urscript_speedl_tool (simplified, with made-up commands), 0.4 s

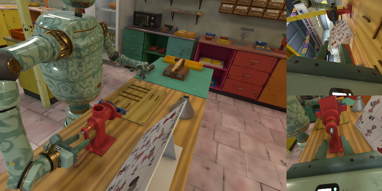R -192 501 459, 41 24 88, 91 -1 -42, 40. L 19 471 1023, -17 0 -99, 38 92 -7, 34. Base. Camera 622, 5 51 86, 99 -10 0

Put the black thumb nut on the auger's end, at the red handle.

right: speedl(in_tool([0.079, 0.002, -0.106, 0.00, 0.00, 0.00]), a=5)
right: rq_move(163)
left: speedl(in_tool([0.000, 0.000, 0.000, 0.00, 0.00, 0.00]), a=5)
left: rq_move(176)
set_base([0.000, 0.000, 0.000])
